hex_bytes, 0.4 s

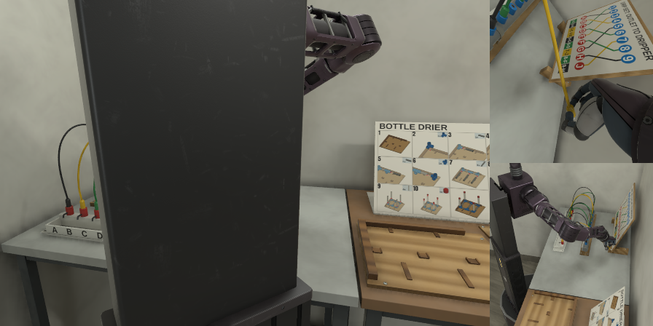R 73 239 1034, 25 95 19, -76 7 65, 2, tips 14 28 90, 16 48 92, 6 38 53, -9 36 47, -18 35 43. Base. Camera 420, 0 27 96, 100 1 0

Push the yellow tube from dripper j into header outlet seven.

9048733E981DB646FBFEB800800800800800800800800800800800800800800800800800800
